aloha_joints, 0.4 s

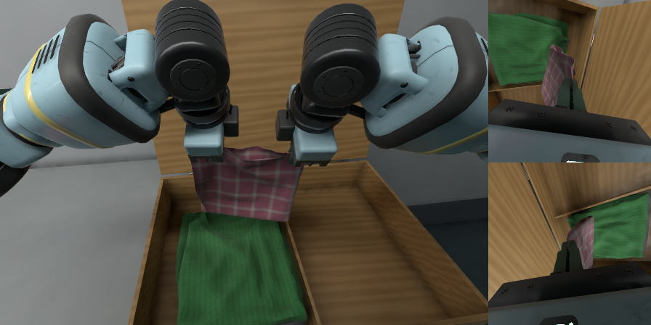R joints 109 27 -69 113 75 -106 -11, 473 -92 350, 41 0 -91, -91 -2 -41, 3. L joints 109 20 -69 107 73 -109 -9, 478 53 354, 41 1 -91, 91 1 41, 3. Torso joints 474. Base. Head 0 40. Camera 152 0 604, 77 0 -64, 0 -100 0
[1.897, 0.344, -1.197, 1.873, 1.268, -1.899, -0.155, 0.03, 1.909, 0.476, -1.213, 1.969, 1.306, -1.854, -0.194, 0.02, 0.474, 0.000, 0.000, 0.000, 0.001, 0.698]

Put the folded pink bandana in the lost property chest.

[1.897, 0.345, -1.196, 1.873, 1.268, -1.899, -0.155, 0.02, 1.909, 0.474, -1.214, 1.968, 1.306, -1.854, -0.194, 0.01, 0.474, 0.004, -0.053, -0.009, 0.001, 0.701]
